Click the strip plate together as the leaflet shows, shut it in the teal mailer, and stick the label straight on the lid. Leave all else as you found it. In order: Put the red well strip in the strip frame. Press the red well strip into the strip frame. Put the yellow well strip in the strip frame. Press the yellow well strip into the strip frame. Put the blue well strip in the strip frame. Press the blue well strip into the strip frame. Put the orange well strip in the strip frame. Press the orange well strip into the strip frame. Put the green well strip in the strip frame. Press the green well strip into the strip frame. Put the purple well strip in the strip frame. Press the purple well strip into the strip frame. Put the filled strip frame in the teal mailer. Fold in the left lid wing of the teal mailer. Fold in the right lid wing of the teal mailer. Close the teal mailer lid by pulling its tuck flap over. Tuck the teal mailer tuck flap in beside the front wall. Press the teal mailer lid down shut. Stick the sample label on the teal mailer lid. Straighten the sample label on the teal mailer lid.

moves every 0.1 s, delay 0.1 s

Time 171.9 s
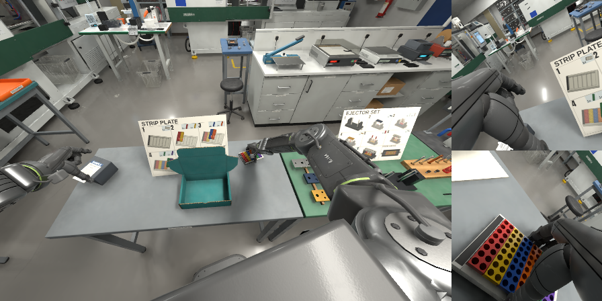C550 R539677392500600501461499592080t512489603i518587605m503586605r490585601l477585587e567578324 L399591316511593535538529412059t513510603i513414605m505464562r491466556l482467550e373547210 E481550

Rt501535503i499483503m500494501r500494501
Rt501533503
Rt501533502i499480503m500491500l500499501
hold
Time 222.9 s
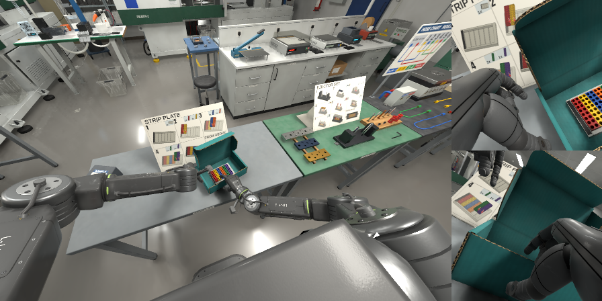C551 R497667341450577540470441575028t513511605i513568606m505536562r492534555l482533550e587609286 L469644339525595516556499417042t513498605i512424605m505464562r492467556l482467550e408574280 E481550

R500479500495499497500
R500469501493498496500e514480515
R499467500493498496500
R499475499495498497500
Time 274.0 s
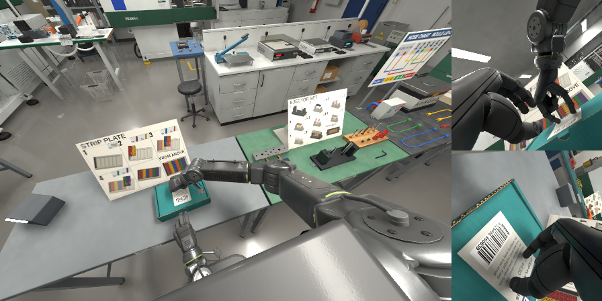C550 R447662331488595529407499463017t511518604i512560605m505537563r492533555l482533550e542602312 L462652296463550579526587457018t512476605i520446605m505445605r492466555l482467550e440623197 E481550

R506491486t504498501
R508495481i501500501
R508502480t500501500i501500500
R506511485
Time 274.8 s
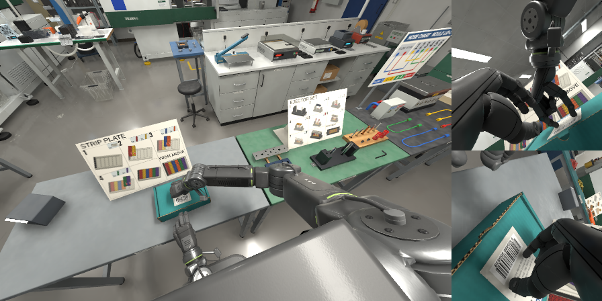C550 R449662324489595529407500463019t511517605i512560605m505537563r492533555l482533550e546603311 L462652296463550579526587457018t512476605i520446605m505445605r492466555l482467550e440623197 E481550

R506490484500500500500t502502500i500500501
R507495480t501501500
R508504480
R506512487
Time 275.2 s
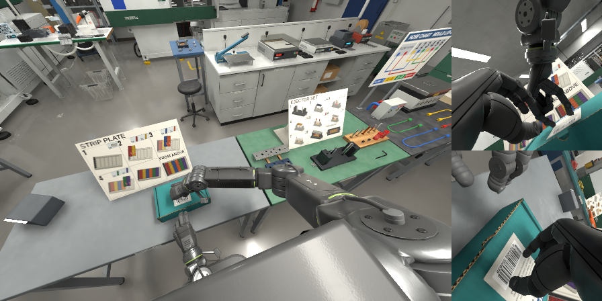C551 R451660320489595529407500463018t512518605i513561606m505537563r492533555l482533550e549604309 L462652296463550578526587457018t512476605i520446605m505445605r492466555l482467550e440623196 E481550

R503512492
R501504497
R501495498t501500500i501500500
R501482499
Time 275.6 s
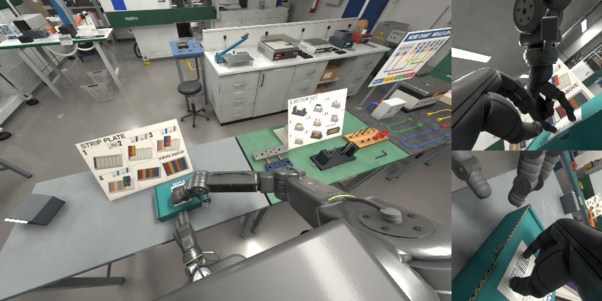C550 R452662317488595529407500464018t511518605i512561606m505537563r492533555l482533550e550606308 L462652296463550579526587457018t512476605i520446605m505445605r492466555l482467550e440623197 E481550

R500468499
R500457499
R501456499
R501468499
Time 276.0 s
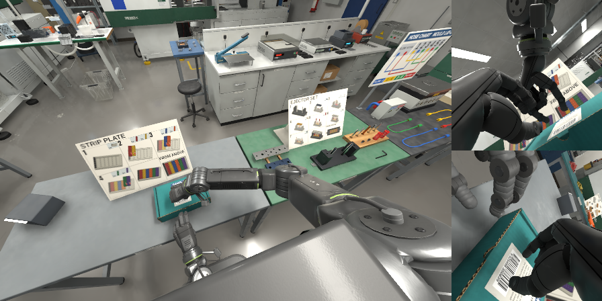C550 R452655317489595529407500463018t513518605i513561606m505537563r492533555l482533550e552604310 L462652296463550578526587457018t512476605i520446605m505445605r492466555l482467550e440623196 E481550

R500481499
hold
hold
hold
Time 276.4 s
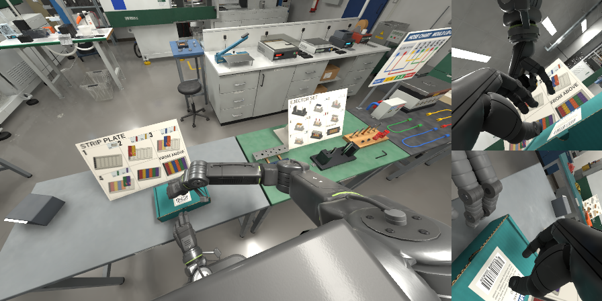C550 R452647317489595529407500463018t513518605i513561606m505537563r492533555l482533550e552601312 L462652296463550578526587457018t512476605i520446605m505445605r492466555l482467550e440623196 E481550

hold
R512494503498504501500t500497500i500503500 L490494495499500499500t500504500i500495500m500495500
R524487508497509501500t500491500i500508500 L478489492497501498500t500510500i500490500m500490500
R540479513495515502500t500486500i500513500 L463481487496501497500t500515500i500485500m500485500
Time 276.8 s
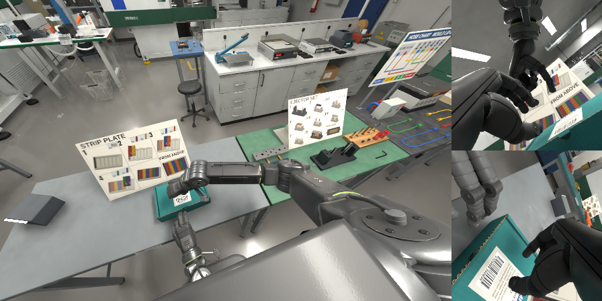C550 R454646317489595528406500465020t513517605i513562606m505537563r492533555l482533550e553601312 L461652296463550578526586457023t512478605i520443605m505443605r492466555l482467550e440623196 E481550

R550473517493520503500t500488500i500512500 L454476483495502495500t500517500i500483500m500483500
R558469519492522504500 L447472481494502495500
R561468521491524504500 L445471481494502495500
R563467521491524503500 L450473483494502495500
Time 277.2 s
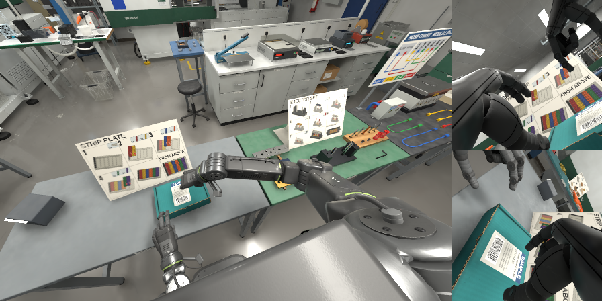C550 R469638323491597524401494484039t513504605i513575606m505537563r492533555l482533550e566599311 L447645291468557576529582451058t512495605i520425605m506425605r492466555l482467550e428617188 E481550

R562468521491524503500 L458477486496501496500
R556471519492521503500 L473484490
R547475515493518503500 L486491494499500499500
R532483510495512502500
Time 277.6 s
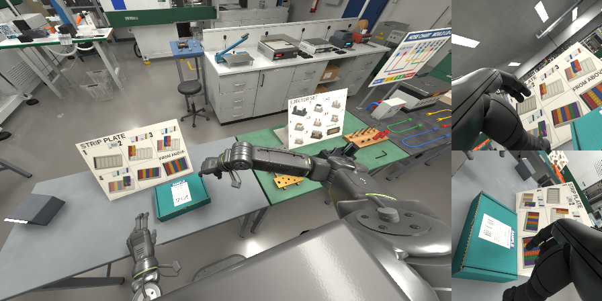C550 R487629329492598517401491509040t513503605i513576606m505537563r492533555l482533550e584593308 L434639287472562573532578446060t512497605i520424605m506424605r492466555l482467550e415607182 E481550

hold
hold
hold
hold
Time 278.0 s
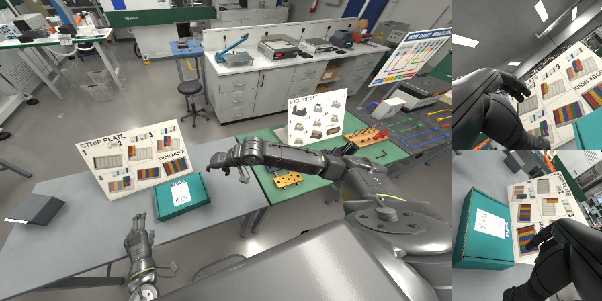C550 R492626331492599514402490517040t513503605i513576606m505537563r492533555l482533550e591589306 L433638286471562573532578446060t512497605i520424605m506424605r492466555l482467550e414606181 E481550

hold
hold
hold
hold
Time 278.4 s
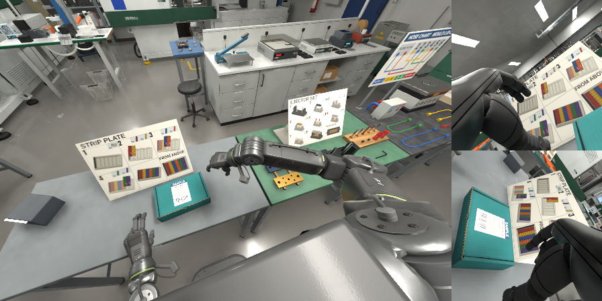C550 R493626331492599514402490517040t513503605i513576606m505537563r492533555l482533550e591589306 L433638286471562573532578446060t512497605i520424605m506424605r492466555l482467550e414606181 E481550

hold
hold
hold
hold
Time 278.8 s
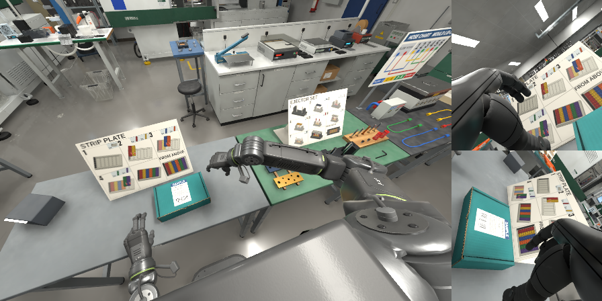C550 R493626331492599514402490517040t513503605i513576606m505537563r492533555l482533550e591589306 L433638286471562573532578446060t512497605i520424605m506424605r492466555l482467550e414606181 E481550

done
